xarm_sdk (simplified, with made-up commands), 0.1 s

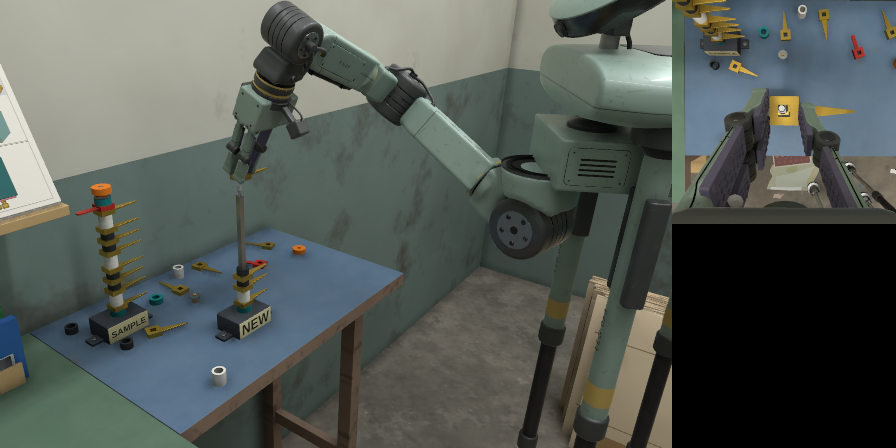R 728 56 321, 38 -22 -90, -50 -87 0, 25. Base. Camera 481 966 608, 9 -92 -39, -99 -11 3
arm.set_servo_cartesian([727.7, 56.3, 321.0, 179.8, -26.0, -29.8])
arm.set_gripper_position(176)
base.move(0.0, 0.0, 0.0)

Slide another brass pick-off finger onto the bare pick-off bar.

arm.set_servo_cartesian([730.6, 56.8, 313.9, 180.0, -26.2, -29.4])
arm.set_gripper_position(112)
base.move(-0.1, -0.1, 0.0)
